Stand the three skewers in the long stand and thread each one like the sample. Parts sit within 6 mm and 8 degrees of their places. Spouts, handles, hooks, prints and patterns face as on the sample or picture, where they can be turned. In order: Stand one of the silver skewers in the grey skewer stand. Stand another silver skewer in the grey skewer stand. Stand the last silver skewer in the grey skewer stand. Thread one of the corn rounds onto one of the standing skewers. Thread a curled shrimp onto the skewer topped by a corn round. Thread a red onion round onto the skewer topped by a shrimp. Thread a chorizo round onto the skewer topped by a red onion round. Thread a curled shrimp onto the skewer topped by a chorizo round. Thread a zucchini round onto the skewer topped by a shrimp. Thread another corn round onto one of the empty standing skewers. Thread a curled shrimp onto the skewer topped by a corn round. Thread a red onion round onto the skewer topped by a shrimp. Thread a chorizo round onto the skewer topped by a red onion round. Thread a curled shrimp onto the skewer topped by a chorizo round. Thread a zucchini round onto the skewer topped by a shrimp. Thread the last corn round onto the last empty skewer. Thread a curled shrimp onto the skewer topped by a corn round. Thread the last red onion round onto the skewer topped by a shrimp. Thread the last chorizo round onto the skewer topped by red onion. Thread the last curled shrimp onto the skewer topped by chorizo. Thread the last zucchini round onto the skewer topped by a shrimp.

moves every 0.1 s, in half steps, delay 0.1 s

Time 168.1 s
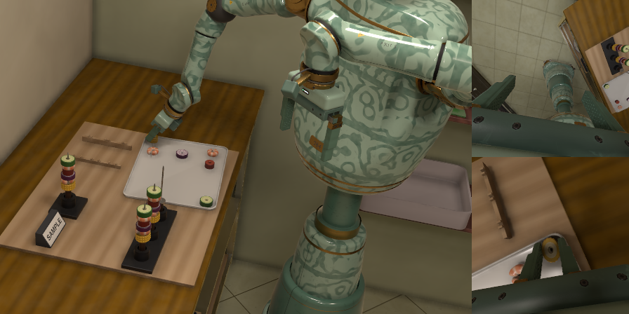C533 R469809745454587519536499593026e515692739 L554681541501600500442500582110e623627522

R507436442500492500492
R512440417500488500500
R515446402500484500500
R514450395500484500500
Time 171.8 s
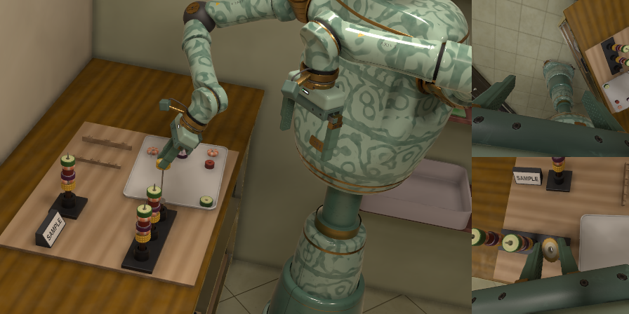C533 R482768644451587493484499599025e500694714 L554681541501600500442500582110e623627522

R501550502
R500554503
R501554502
R503554503
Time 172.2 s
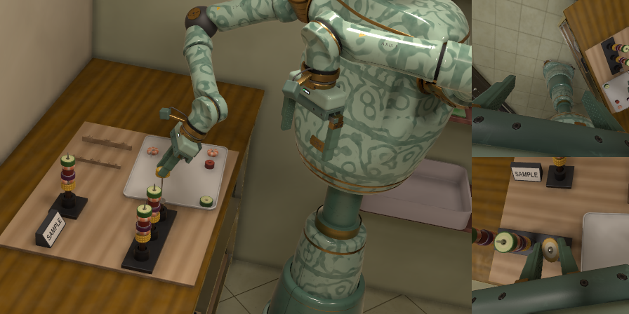C533 R482775644450586492484499599025e501697712 L554681541501600500442500582110e623627522

R503552503
R503554503
R501554502
R500554503
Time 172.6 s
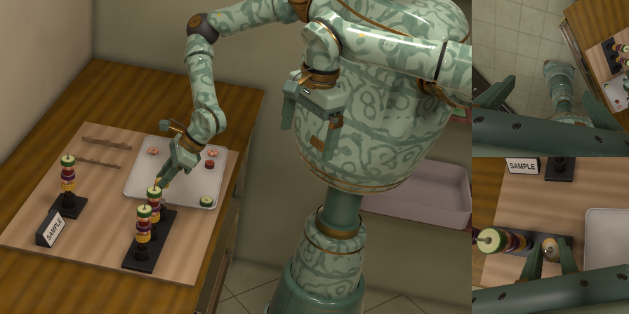C533 R483784644450586492484499599025e502701710 L554681541501600500442500582110e623627522

R503552503e506516482
R503550503500500497500
R501544502
R501538502
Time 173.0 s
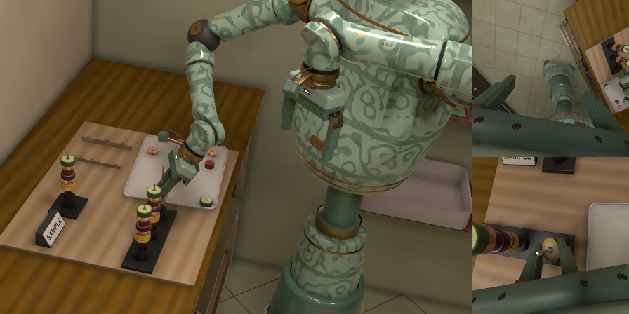C533 R482792644450586492484499599025e503704707 L554681541501600500442500582110e623627522

R501526502
R503518503
hold
hold
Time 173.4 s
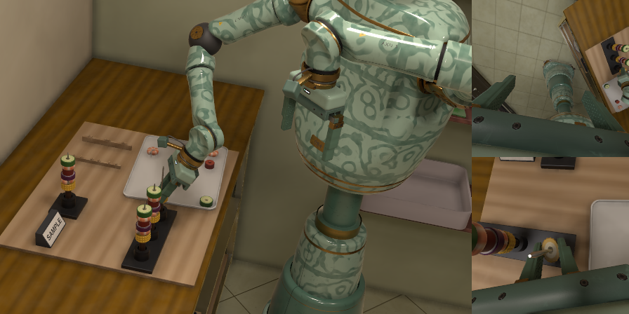C533 R482795644450586492484499599025e504706706 L554681541501600500442500582110e623627522

R503510503
R503502503502500496523
hold
hold
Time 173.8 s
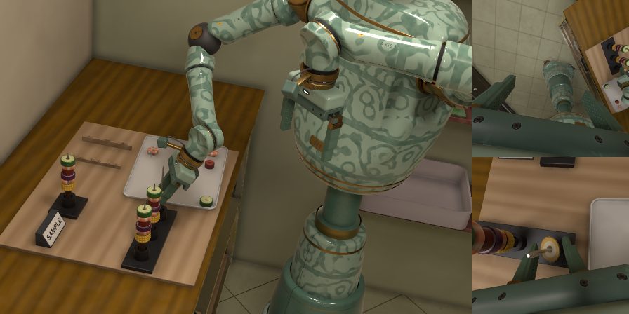C533 R483795644451587493484499599048e504705706 L554681541501600500442500581110e623627522

hold
R503494500
R508482501
R518468503
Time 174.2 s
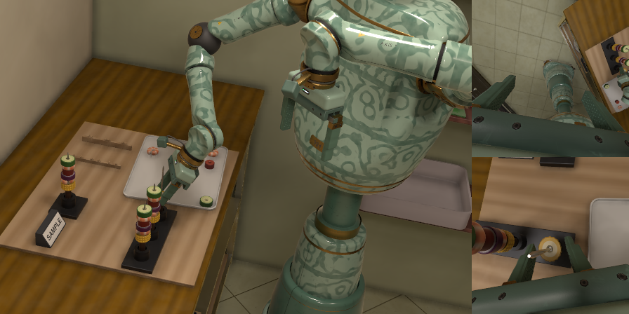C533 R483795644451587493484499599048e504705706 L554681541501600500442500582110e623627522

R536454509500502500500
R549450522498504501500
R536474556500506500500
R510504588500508500500
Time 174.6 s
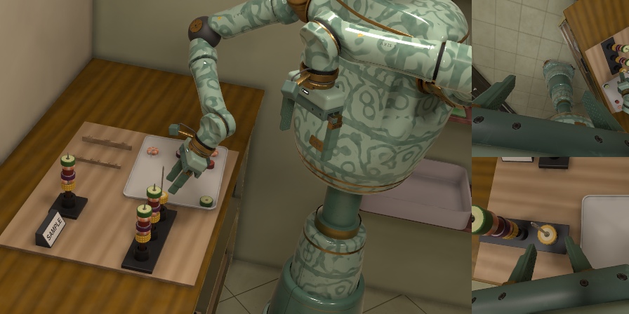C533 R491786648451587493485500599048e504703711 L554681541501600500442500582110e623627522

R488518604500510500500
R477518607500510500500
R472516607500510500500
R470516605500508500500
